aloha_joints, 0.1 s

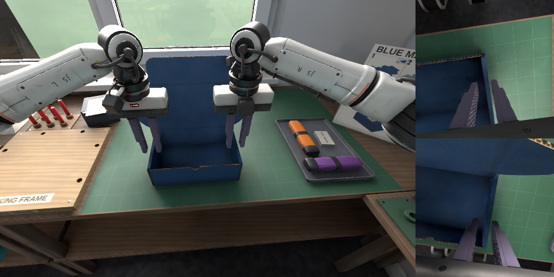R joints 86 25 -75 83 -96 102 -123, 514 -115 865, 0 0 -100, 0 -100 0, 26. L joints 85 25 -75 83 -96 102 -123, 515 119 864, 0 0 -100, 0 100 0, 26. Torso joints 256. Base. Head -5 43. Camera 152 -7 1230, 72 -6 -69, -8 -100 0
[1.481, 0.439, -1.302, 1.454, -1.680, 1.784, -2.146, 0.21, 1.493, 0.428, -1.316, 1.449, -1.669, 1.779, -2.143, 0.20, 0.256, 0.000, 0.000, 0.000, -0.081, 0.759]

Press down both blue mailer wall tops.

[1.495, 0.387, -1.311, 1.383, -1.683, 1.781, -2.165, 0.21, 1.504, 0.379, -1.325, 1.380, -1.673, 1.774, -2.162, 0.20, 0.255, 0.000, 0.000, 0.000, -0.082, 0.758]
